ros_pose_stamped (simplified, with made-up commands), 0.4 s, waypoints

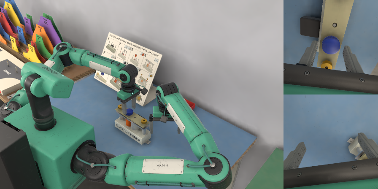R 414 -323 1037, 0 0 -100, -55 84 0, 110. L 486 -75 999, 0 0 -100, -99 17 0, 54. Base. Camera -426 -755 1924, 67 44 -59, 55 -83 0
right_pose: {position: {x: 0.4144, y: -0.3230, z: 1.0369}, orientation: {x: -0.284, y: 0.959, z: -0.002, w: 0.002}}
right_gripper: {position: 0.1097}
left_pose: {position: {x: 0.4861, y: -0.0749, z: 0.9986}, orientation: {x: 0.646, y: -0.763, z: -0.001, w: 0.002}}
left_gripper: {position: 0.0535}
base: {forward: 0.0000, left: 0.0000, turn_left: 0.000}

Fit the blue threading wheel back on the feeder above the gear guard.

right_pose: {position: {x: 0.4141, y: -0.3232, z: 1.0367}, orientation: {x: -0.284, y: 0.959, z: -0.002, w: 0.002}}
left_pose: {position: {x: 0.4755, y: -0.0626, z: 1.0704}, orientation: {x: 0.646, y: -0.763, z: -0.001, w: 0.002}}
left_gripper: {position: 0.0927}
base: {forward: 0.0000, left: 0.0001, turn_left: 0.000}
